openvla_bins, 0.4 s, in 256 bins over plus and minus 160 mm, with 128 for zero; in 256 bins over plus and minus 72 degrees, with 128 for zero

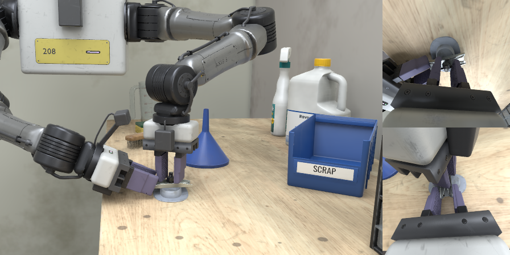R -82 102 782, 89 37 26, 20 19 -96, 26. L -39 90 788, -2 98 19, 96 7 -26, 23. Camera 277, 2 -98 -19

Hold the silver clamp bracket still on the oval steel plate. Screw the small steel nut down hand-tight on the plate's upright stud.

128 128 128 128 128 128 59 128 128 128 129 87 120 51
